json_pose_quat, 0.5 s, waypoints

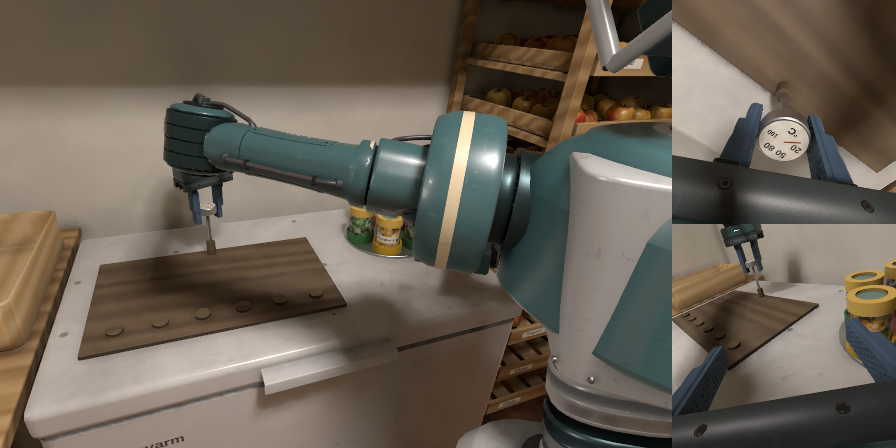R 325 246 112, 8 99 -11, 100 -8 0, 108. L 269 714 108, 0 0 -100, -90 43 0, 40. Base. Camera -413 219 506, 85 25 -45, 31 -95 5
{"right": {"position": [0.325, 0.246, 0.112], "rotation": [0.453, -0.544, -0.506, -0.492], "gripper": 0.108}, "left": {"position": [0.269, 0.714, 0.108], "rotation": [0.000, -0.535, 0.845, -0.001], "gripper": 0.040}, "base": [0.000, 0.000, 0.000]}

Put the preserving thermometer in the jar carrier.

{"left": {"position": [0.270, 0.713, 0.129], "gripper": 0.001}}
